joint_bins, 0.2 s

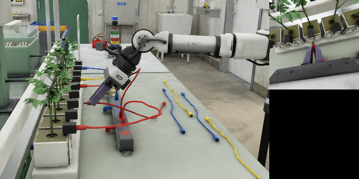R joints -43 89 88 69 101 53 -16, 1003 59 121, 62 -16 -77, -24 -97 1, 11. Torso joints 667. Base. Camera 1233 958 432, -35 -89 -29, -93 36 2

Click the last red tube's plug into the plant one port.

131 128 128 123 128 127 130 1 128 128 128 128
